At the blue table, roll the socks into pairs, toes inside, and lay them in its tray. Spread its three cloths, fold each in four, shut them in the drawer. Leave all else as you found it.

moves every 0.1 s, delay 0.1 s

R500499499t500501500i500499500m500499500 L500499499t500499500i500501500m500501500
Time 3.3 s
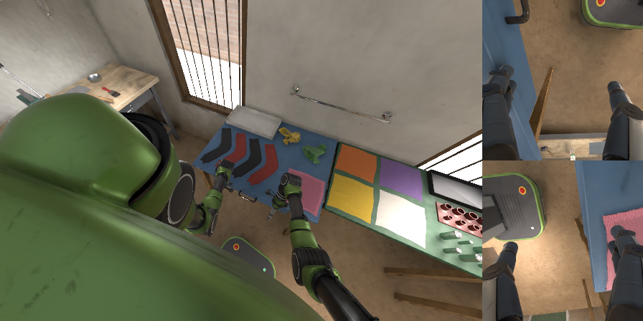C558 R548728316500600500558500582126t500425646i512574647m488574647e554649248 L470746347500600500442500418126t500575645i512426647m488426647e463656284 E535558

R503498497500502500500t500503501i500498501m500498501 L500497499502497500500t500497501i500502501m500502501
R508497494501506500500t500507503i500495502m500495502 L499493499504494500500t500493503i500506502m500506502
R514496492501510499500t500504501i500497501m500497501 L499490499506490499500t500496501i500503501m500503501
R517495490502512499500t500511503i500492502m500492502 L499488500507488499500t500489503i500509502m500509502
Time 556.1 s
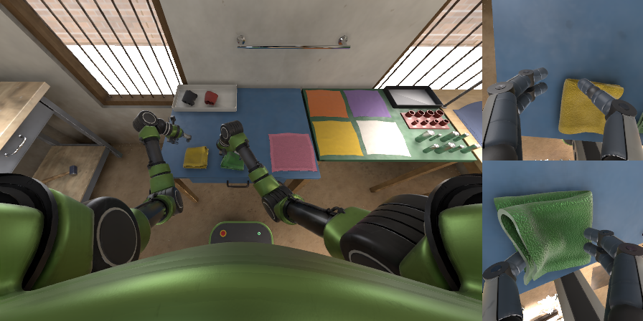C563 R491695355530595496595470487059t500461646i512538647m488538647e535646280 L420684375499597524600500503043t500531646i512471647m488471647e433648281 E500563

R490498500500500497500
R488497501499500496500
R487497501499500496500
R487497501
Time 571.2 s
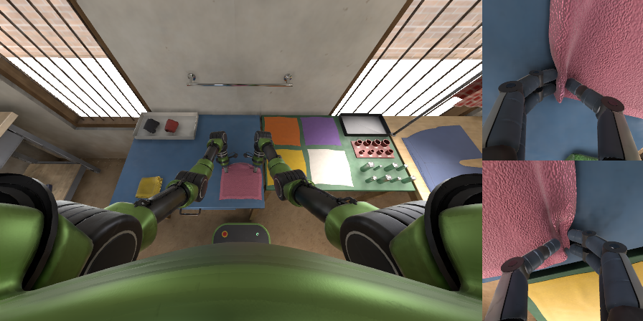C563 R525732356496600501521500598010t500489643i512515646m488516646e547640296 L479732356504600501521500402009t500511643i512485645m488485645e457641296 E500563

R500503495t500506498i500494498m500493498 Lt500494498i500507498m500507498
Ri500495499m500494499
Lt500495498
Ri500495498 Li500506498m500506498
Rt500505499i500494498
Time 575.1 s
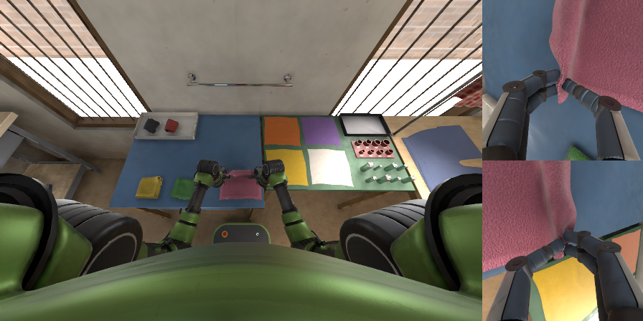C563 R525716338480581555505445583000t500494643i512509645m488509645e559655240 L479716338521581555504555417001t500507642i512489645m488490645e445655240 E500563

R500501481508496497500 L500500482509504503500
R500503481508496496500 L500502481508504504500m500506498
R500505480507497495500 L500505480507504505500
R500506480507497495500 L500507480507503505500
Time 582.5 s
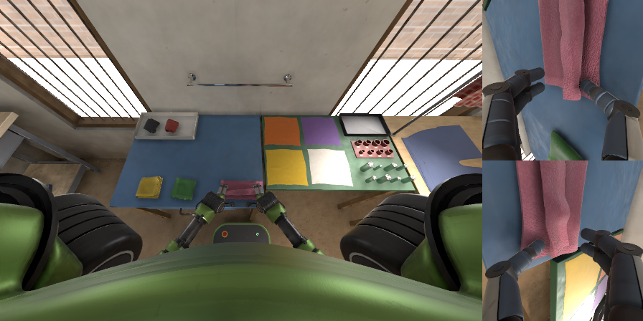C563 R525726315486572568488430571051t500466645i512534646m488533647e575649220 L479726315515572568487569429051t500534645i512467647m488467646e429649219 E500563

R497502504487508503500t500497500i500502500m500502500 L501501501488492497500
R496502504486509503500t500496500i500503500m500503500 L501501501487491496500t500502500i500498500m500498500
R496502503485509504500t500496500m500502500 L501501500486491496500
R496502504485509504500t500495500i500502500m500502500 L501502500486490496500t500503500i500498500m500498500
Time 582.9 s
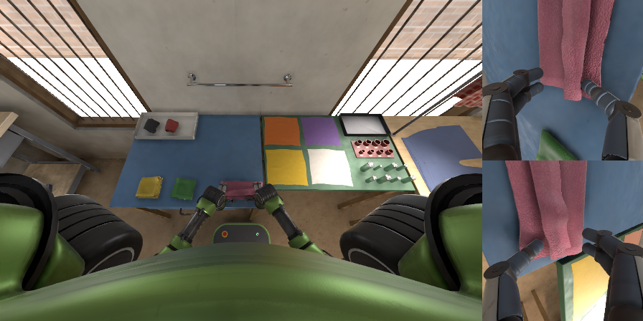C563 R524727316489581558497442581055t500464645i512536646m488536647e570652225 L479726315511580559497559420054t500536645i512465647m488465646e433651222 E500563

R497502503485509504500t500495500 L501502500486490496500t500502500
R497502502484509504500t500495500i500502500m500502500 L501502500485491496500t500502500m500498500
R498503501484509504500 L500501500485491496500i500499500
R498503501485509504500t500496500 L500501500485492496500t500502500i500499500
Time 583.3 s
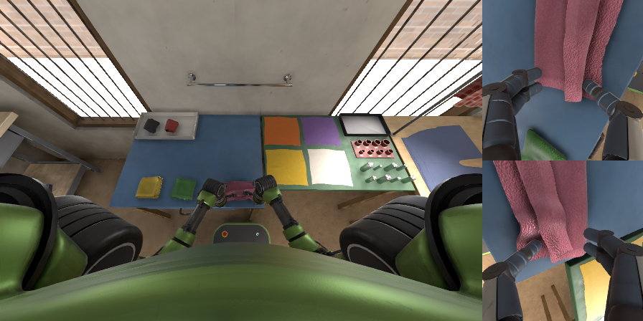C563 R523727317490590543510458590060t500460645i512537646m488538647e564654232 L479727314509589546510545411057t500538645i512463646m488463646e438652228 E500563

R498502501486509504500m500501500 L500501499487492497500
R498502501487508504500i500501500m500501500 L500501499487493497500i500499500m500499500
R499502500488507503500t500498501 L500502498489493497500i500499500
R499501500490506502500t500499501 L500501499490494497500
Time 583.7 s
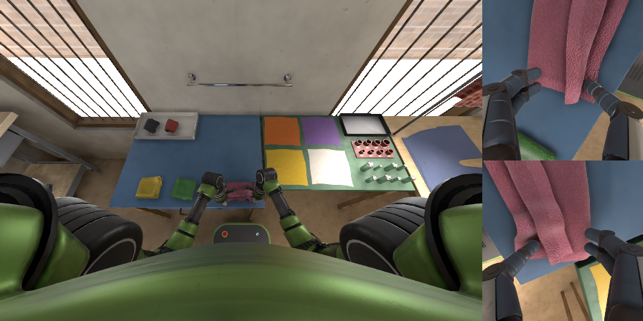C563 R522729317490596527521475595065t500457645i512539646m488539647e560655238 L479728314509595531520528406060t500539645i512463646m488463646e442654233 E500563

Rt500502500
R500500499497502501500
Rt500503500
hold
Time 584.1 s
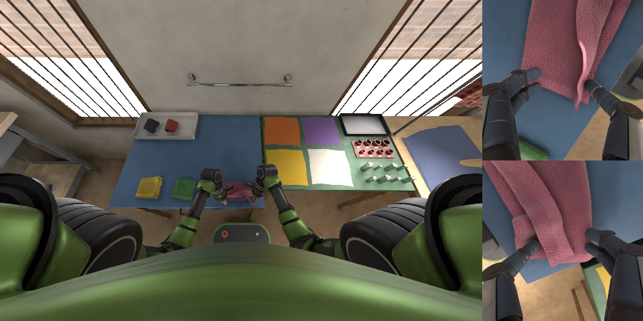C563 R522729317489598519527484595064t500458646i512539646m488539647e559655242 L479728313510597523526519405060t500539645i512462646m488462646e444654236 E500563

Rt500501500
hold
hold
R501499499504499499500 L498500500502501501500
R503499498508498498500 L497501501505502501500
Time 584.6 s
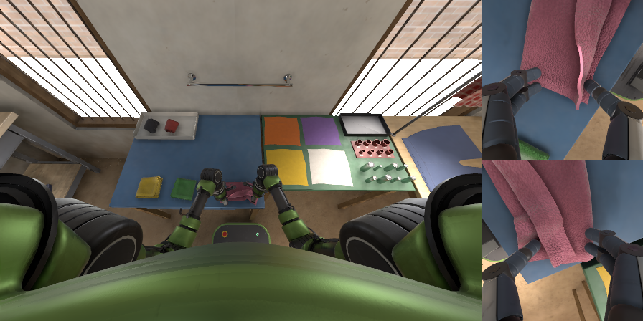C563 R522729317488598519527485595063t500459646i512539646m488539647e559655242 L479728314510597523526519405060t500539645i512462646m488462646e444654237 E500563

R504501496510498498500 L496502501507501502500
R504502495510499498500 L496503500508501502500
R502501496507500498500 L497503500506500501500
hold
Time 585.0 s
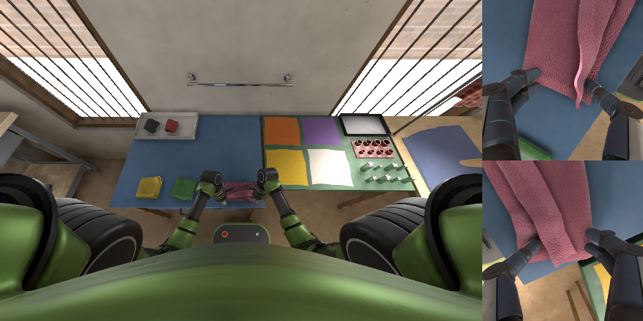C563 R523729316490595528525475594062t500460645i512539646m488539647e561655237 L478729314509595529524526407060t500539645i512462646m488462646e443654234 E500563

R501502499
R501502499501500500500t500498500 Lt500501501
hold
hold
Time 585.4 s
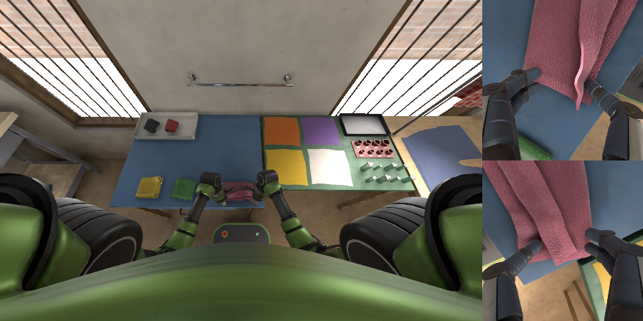C562 R519730318491595531524472593062t500461645i512539646m488539647e559655238 L474730316509595531525528407060t500539645i512462646m488462646e439655234 E500563

R501502501500499500500t500497501 L497501501501501501500
R500502503500498499500 L495502501
R500502505500497499500 L493502502
R500502506 L492502502501501500500
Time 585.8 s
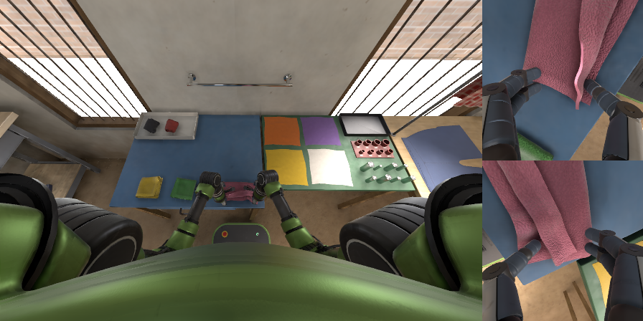C563 R523729316490594531524472593063t500460645i512539646m488539647e561654236 L477729315509595531524528407060t500539645i512462646m488462646e442654233 E500563

R500503507501497500500 L491502503501502500500
R500503507501497500500 L491502503t500502500
R500503507501497500500 L492502503500502501500
R500503507501497499500 L493502503
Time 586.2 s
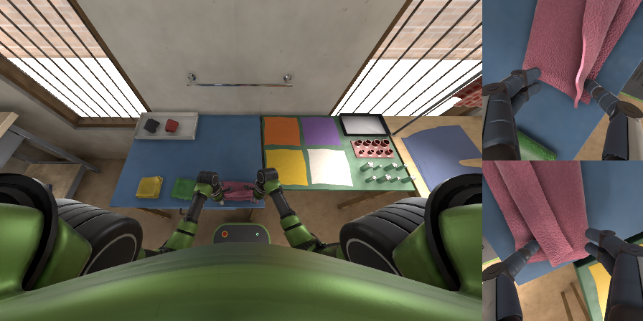C563 R523729318489595530521472594064t500458646i512539646m488539647e561655238 L474729316510594532522529407060t500539645i512462646m488462646e443654233 E500563

Rt500501500 L495502502t500502501
hold
hold
Rt500501500
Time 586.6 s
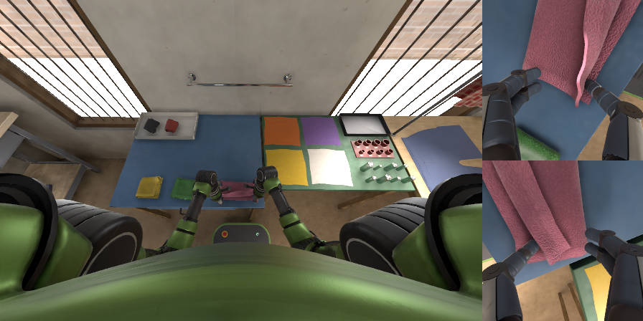C563 R523729320489595530518472594064t500458645i512539646m488539647e560655240 L473729316510595531521528406060t500539646i512462646m488462646e443654234 E500563

Rt500501501
Rt500501501 L499502500
R500501500 L499501500
R500500500t500502500 L499499499
R500498499 L499498499
R500497498t500501500 L499496498
R500496497 L499495496t500501500
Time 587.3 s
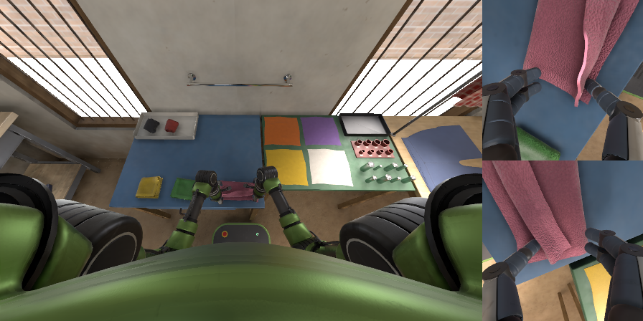C563 R523729320489595530518472594062t500460646i512539646m488539647e560655239 L473729316510595531521528406061t500540646i512462646m488462646e443654233 E500563

R500495495 L499495494
R500494492 L499496490t500499499
R500494490t500499500 L499496487
R500495488 L498496484
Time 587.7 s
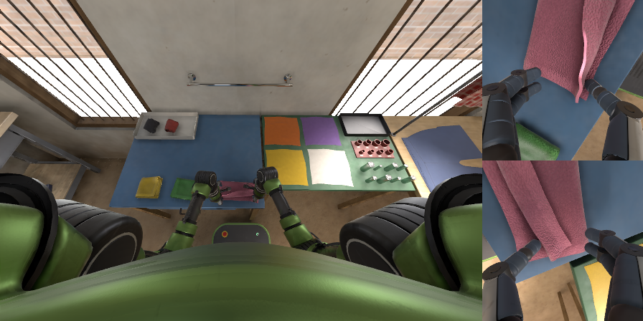C563 R523727318489595531518471594062t500460646i512539646m488539647e561655237 L472727314510594531521529407061t500541646i512462646m488462646e443654231 E500563

R500495488500501500500 L498495485
R499495489500505500500 L498495489500496500500
R498494491500510500500i500501500m500501500 L497494495499491499500
R496493493500515500500 L495493499499486498500
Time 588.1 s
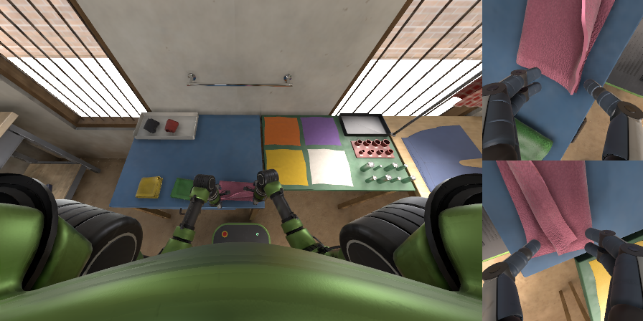C563 R523725314490595531520471594063t500459646i512539646m488539647e562654234 L472726310509594531522529407060t500539645i512462646m488462646e441652226 E500563

R493492495499519500500 L493492501498482498500
R490491497499521500500 L489491502498480498500
R488491497499522501500t500499500i500501500m500501500 L487490503498480498500
R487491497500522500500 L484490504498480498500
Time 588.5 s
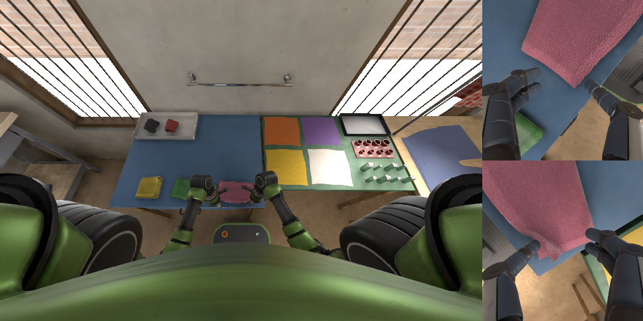C563 R521723313497595532538472588063t500459646i512540646m488540646e564654232 L469723310505595531540526412060t500539645i512462646m488462646e442652225 E500563

R485491497499522500500 L482489505498479499500
R484492498499522500500 L481490505498479499500
R483493499499522501500 L480490506498479499500
R483495499500522500500 L480491506499480498500
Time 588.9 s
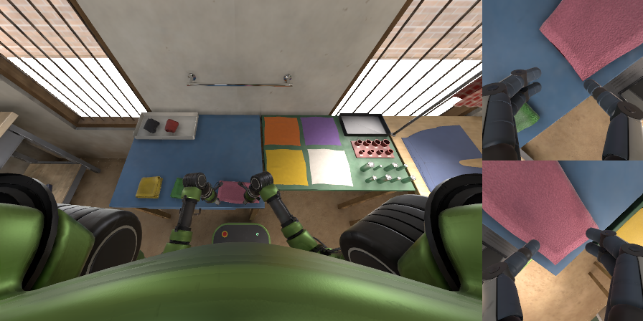C563 R516720312506595531560472575065t500458646i512540646m488540646e565654233 L463719311499596529561523425060t500539645i512462646m488462646e445652223 E500563

R483496499499521500500 L479492506498480498500
R484498500498521499500 L479494506498481498500
R484499500498521498500 L479494507498483497500i500499500m500499500
R484500500497520497500 L479495507498484497500
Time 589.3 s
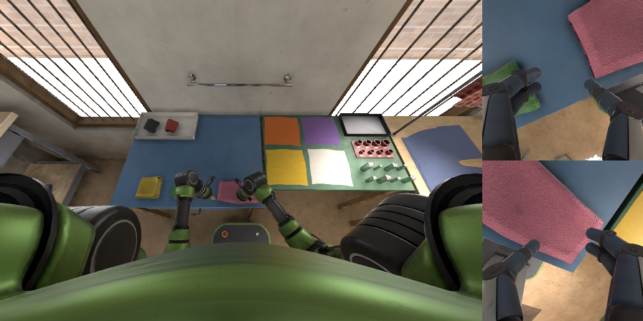C563 R510718312514595527578473557065t500458646i512540646m488540646e565654236 L456717314495597526578519441060t500539645i512462646m488462646e448652224 E500563

R484500500497519497500 L478495507498484497500t500501500i500498500
R484500500497519497500 L477496507497485497500i500499500
R484499500498519498500 L477496508498485497500i500499500m500499500
R484500500498518498500 L477496509498486497500t500501500i500499500
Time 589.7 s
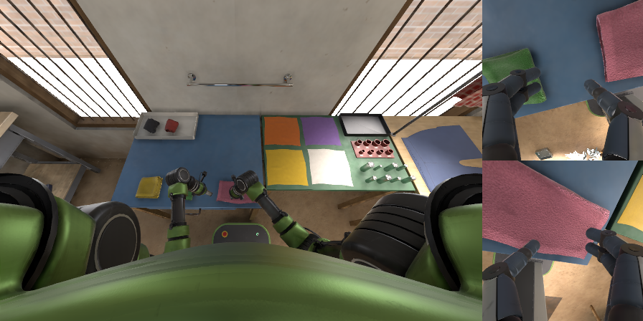C563 R502718310523595519588471538065t500458646i512540646m488540646e559655240 L445715314494597522589515457062t500540645i512461646m488461646e448652225 E500563

R484500500497518498500 L477496508498486497500t500501500m500498500
R484501500497517498500 L477496508498487497500
R485500501498516498500 L477497508498487497500t500501500i500499500
R485501500498515498500 L478498508498488498500
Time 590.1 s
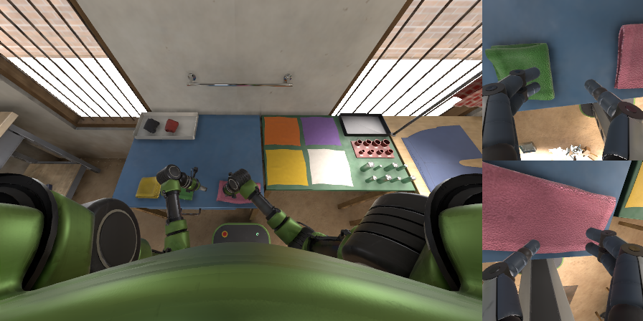C563 R496718310529595510593470519065t500458646i512540646m488540646e555655245 L437714317495598518596510473063t500541645i512460646m488460646e449653230 E500563

R486501500498514498500 L479498508498488498500t500501500i500499500
R487501500498513498500 L480498507499489498500
R489501500498511498500 L482498506499491498500
R492500501499508499500 L488499503499494499500
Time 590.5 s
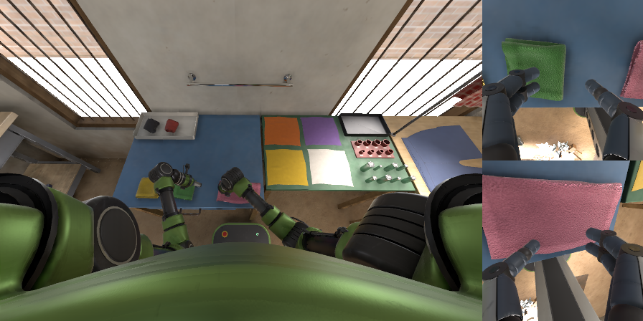C563 R492719310533594502594467503065t500458646i512540646m488540646e551655249 L429713320496599515599506487065t500541645i512460646m488460646e449654235 E500563

L494499501
L499499500
hold
hold
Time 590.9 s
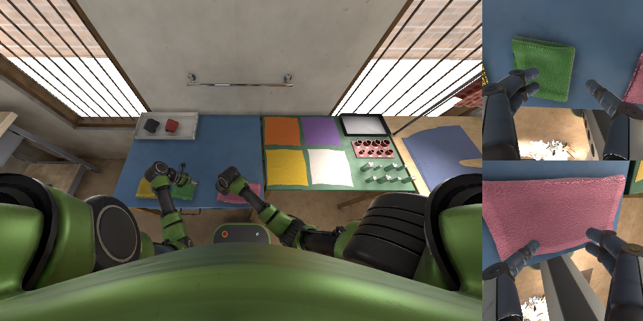C563 R490719311534594499594466497065t500458646i512540646m488540646e549655251 L426713321496599514600505492065t500542645i512460646m488460646e449654237 E500563

hold
hold
R501499499 L501499499
hold
hold
hold
R501500499
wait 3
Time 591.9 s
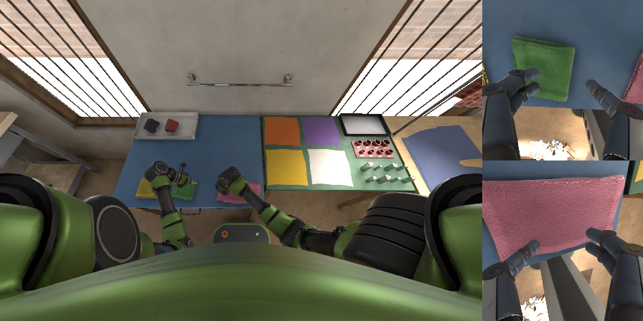C563 R490719311534594499594466497065t500458646i512540646m488540646e549655251 L426713321496599514600505492065t500542645i512460646m488460646e449654237 E500563

hold
R508500500500500502500
R515500502500500505500t500501500i500499500m500499500
R523501503500501508500
R527502504501501509500
R529503504501501510500t500504499i500497500m500497500
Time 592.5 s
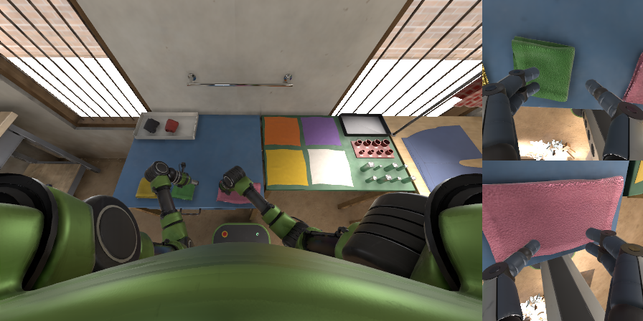C563 R494719311529596499596471497064t500459646i512540646m488540646e553655248 L426713321496599514600505492065t500542645i512460646m488460646e449654237 E500563

R530504505501501511500t500502500i500498500m500498500
R532505504501501512500t500504500i500497500m500497500
R533506504501501512500t500500501i500500501m500499500
R532507503501501512500t500505500i500496500m500496500
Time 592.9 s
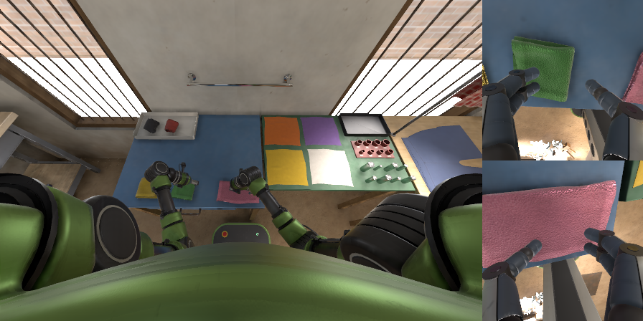C563 R503721313516599499599484495059t500462645i512538646m488538647e558655240 L426713321496599514600505492065t500542645i512460646m488460646e448654237 E500563

R531507503501501511500t500501500i500499500m500499500
R529508502501501510500t500505499i500496500m500497500
R528509501501501510500t500499500i500499500m500499500
R525509501501500509500t500499500
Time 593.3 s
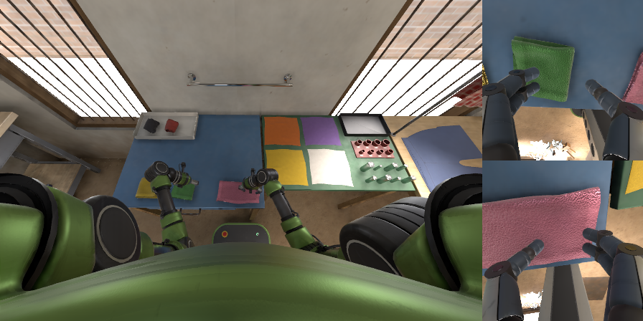C563 R514723315502600500600498494054t500465645i512536647m488536647e559654233 L426713321496599514600505492065t500542645i512460646m488460646e448654237 E500563

R521508500501500508500
R514506499
hold
hold
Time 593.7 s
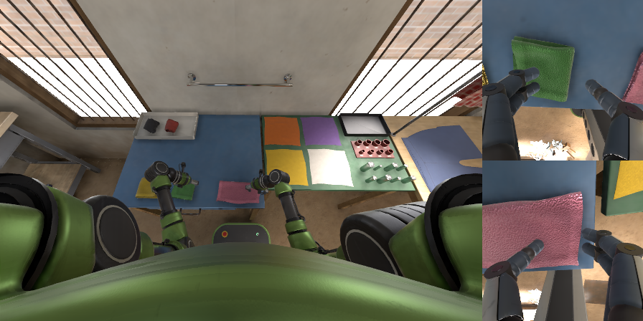C563 R521726315492600501599508494054t500464645i512535647m488535647e557654230 L426713321496599514600505492065t500542645i512460646m488460646e448654237 E500563

hold
R500503500500501500500
R500506500t500501500i500499500m500499500
R499509500
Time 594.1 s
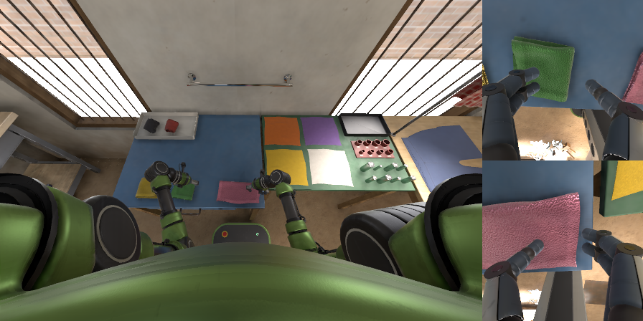C563 R522727315492600501599508493054t500464645i512535647m488535647e557654230 L426713321496599514600505492065t500542645i512460646m488460646e448654237 E500563

R499511500500501500500
R499510500
R499509499500501500500
R500506499
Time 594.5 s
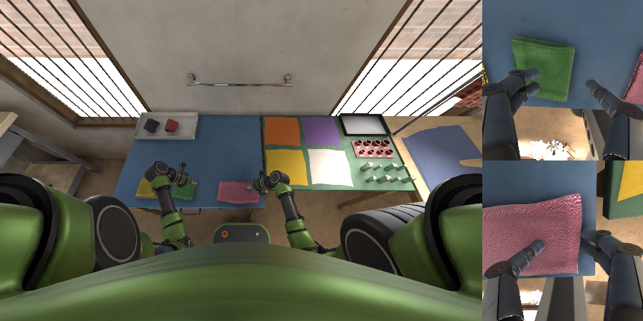C563 R522731315492600501599508492053t500465645i512534647m488534647e557654231 L426713321496599514600505492065t500542645i512460646m488460646e448654237 E500563

hold
R500503499
hold
R500503499
hold
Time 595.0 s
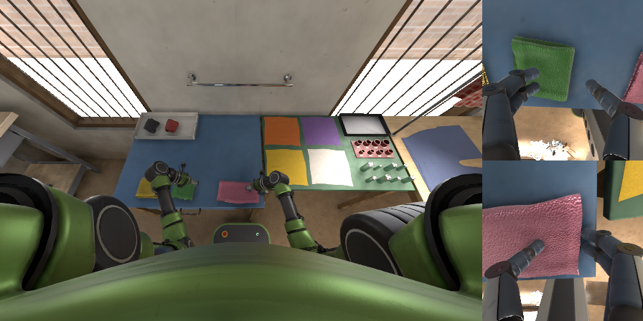C563 R521731316492600501599508492052t500465645i512534646m488534646e557654232 L426713322496599514600505492065t500542645i512460646m488460646e448654238 E500563

R499503499t500505499i500496500m500496500
R497503499t500511498i500492499m500492499
R496503499t500514497i500489498m500489498
R496503499t500512497i500490498m500489498
R497502499500500501500t500510498i500491499m500491499
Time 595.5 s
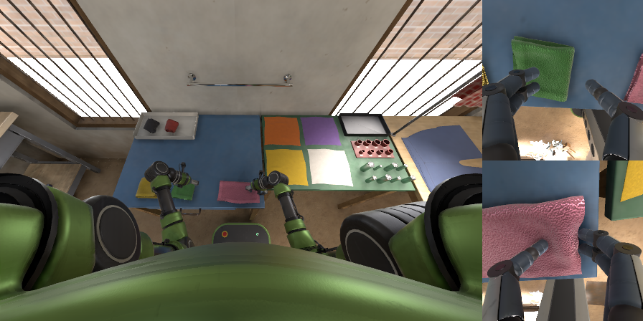C563 R524732318492600501599508491038t500473644i512528645m488529645e560654234 L429713324496599514600505492065t500542645i512460646m488460646e451655239 E500563

R497502499t500508499i500493500m500493500
R497501499t500507500i500493500m500494500
R497501499t500506500i500494500m500495500
R497501499t500504500m500496500
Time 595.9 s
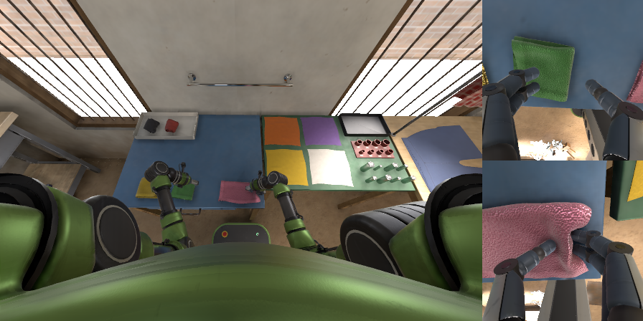C563 R519732316491600501599509491019t500483642i512519645m488519645e557654232 L426713321496599514600505492065t500542645i512460646m488460646e448654237 E500563

R497502499500500501500t500501500i500498500m500498500
Rt500499502m500499501
Rt500497502i500500501m500500501
Rt500496502i500501501m500501501
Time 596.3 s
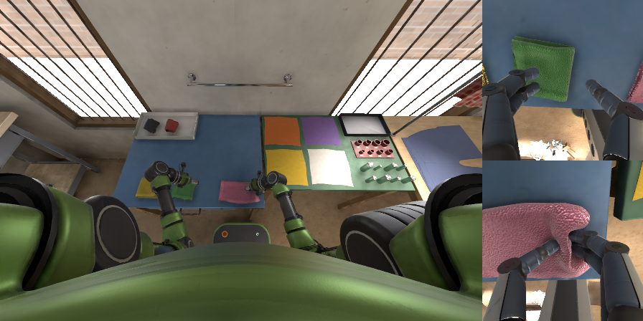C563 R518732316490600501599510491014t500486642i512516645m488517645e557654233 L426713321496599514600505492065t500542645i512460646m488460646e448654237 E500563

Rt500496502
hold
Ri500501501m500501501
R498503499500500498500t500496502i500502501m500502501
R497503499
R497503499t500495502i500502501
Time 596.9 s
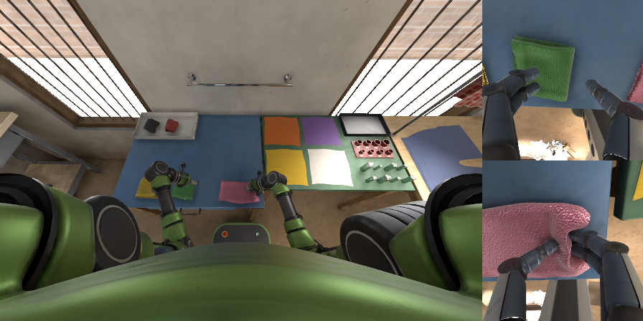C563 R518732316491600501599510491016t500484644i512517646m488518646e557654233 L426713322496599514600505492065t500542645i512460646m488460646e448654237 E500563

R497504499t500498502i500499501m500499501
R496504499t500501500i500497499m500498499
R496504499500500501500t500506498i500493498m500493498
R496504500500500502500t500509497i500490497m500490497
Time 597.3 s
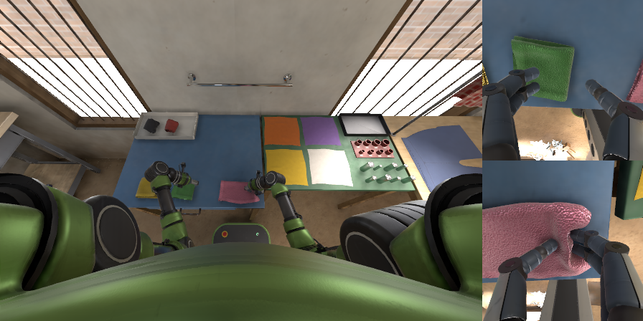C563 R520732318492600501599508491017t500485644i512518646m488519646e560654235 L429713324496599514599505492065t500542645i512460646m488460646e451655240 E500563

hold
R499503499
Rt500505498i500493498m500493498
hold
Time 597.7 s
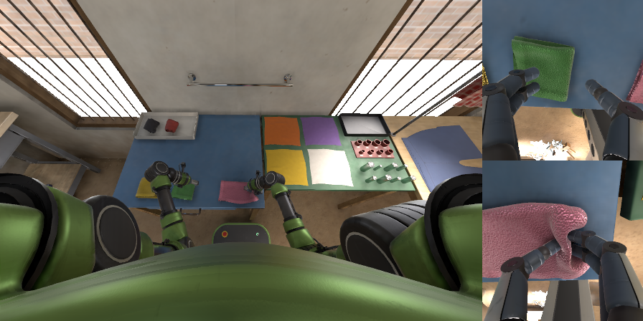C563 R516732316490599501599510491008t500489642i512514645m488515645e558654233 L426713321496599514600505492065t500542645i512460646m488460646e448654237 E500563

hold
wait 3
R498496499499500498500 L499500499
R497490499499500496500 L497500499501499500500
R495485500499500494500 L495499499
